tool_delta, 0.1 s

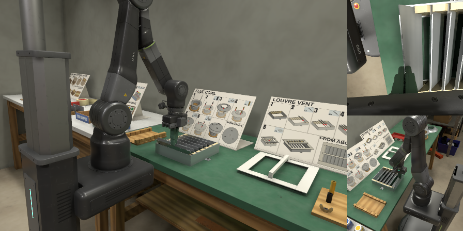R 16 314 905, 0 100 0, 65 0 76, 1. Base. Camera 1249, 1 21 98, 100 -5 0

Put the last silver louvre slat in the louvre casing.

R500518517500500500499 B500500500
